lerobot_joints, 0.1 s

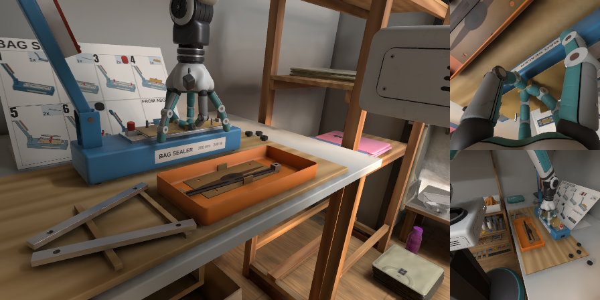R joints -17 40 104 0 36 15, 565 159 90, 0 0 -100, 100 3 0, 2, tips 0 -7 132, 89 -29 145, 6 8 133, -6 8 133, -90 -29 145. Torso joints 785. Base. Camera 34 494 264, 72 -61 -33, -63 -78 6
{"j1.pos": -17.3, "j2.pos": 40.2, "j3.pos": 103.6, "j4.pos": 0.2, "j5.pos": 36.1, "j6.pos": 15.2, "grip.pos": 1, "thumb_x.pos": 0.0, "thumb_y.pos": -7.3, "thumb_z.pos": 132.4, "index_x.pos": 88.5, "index_y.pos": -28.7, "index_z.pos": 144.8, "middle_x.pos": 5.5, "middle_y.pos": 7.7, "middle_z.pos": 132.6, "ring_x.pos": -5.9, "ring_y.pos": 7.7, "ring_z.pos": 133.0, "little_x.pos": -89.6, "little_y.pos": -28.9, "little_z.pos": 145.1, "t1.pos": 784.8, "forward.pos": 0.0, "left.pos": 0.0, "turn_left.pos": 0.0}

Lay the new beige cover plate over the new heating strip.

{"j1.pos": -17.3, "j2.pos": 40.3, "j3.pos": 103.6, "j4.pos": 0.2, "j5.pos": 36.2, "j6.pos": 15.1, "grip.pos": 0, "thumb_x.pos": 0.0, "thumb_y.pos": -5.3, "thumb_z.pos": 131.4, "index_x.pos": 88.7, "index_y.pos": -28.7, "index_z.pos": 144.7, "middle_x.pos": 3.5, "middle_y.pos": 5.7, "middle_z.pos": 130.6, "ring_x.pos": -4.9, "ring_y.pos": 5.7, "ring_z.pos": 132.0, "little_x.pos": -90.1, "little_y.pos": -29.4, "little_z.pos": 144.9, "t1.pos": 784.8, "forward.pos": 0.0, "left.pos": 0.1, "turn_left.pos": 0.0}
